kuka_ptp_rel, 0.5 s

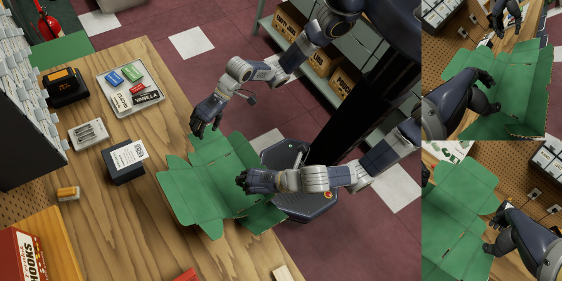R joints 21 30 -25 99 20 -77 5, 574 -162 1003, 17 16 -97, 97 13 19, 45, tips 15 17 124, 21 77 126, 4 77 125, -13 77 121, -27 79 110. L joints 2 33 -8 93 30 -89 -29, 545 74 996, 8 -8 -99, -70 71 -11, 45, tips 15 -17 124, 24 -76 125, 6 -77 125, -10 -40 67, -22 -39 59. Torso joints 641. Base. Camera 859 267 1899, -27 -39 -88, -87 50 5

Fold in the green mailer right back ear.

R: PTP_REL {A1 -0.01, A2 -2.26, A3 1.47, A4 -8.64, A5 -2.80, A6 11.21, A7 1.47}
R: GRIP(45.1)
L: PTP_REL {A1 -3.09, A2 0.69, A3 -2.35, A4 -9.44, A5 -3.75, A6 5.52, A7 0.56}
L: GRIP(44.8)
